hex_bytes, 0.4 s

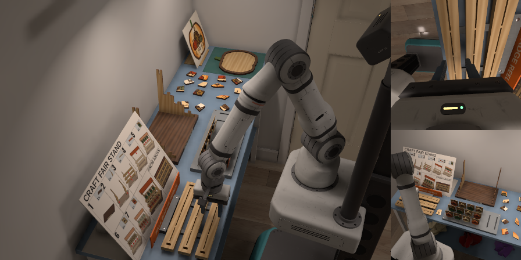R 46 1172 952, 1 100 1, -96 1 27, 46. Camera 2010, 0 65 76, 100 1 0

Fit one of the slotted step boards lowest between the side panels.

8767AA88080080080095D
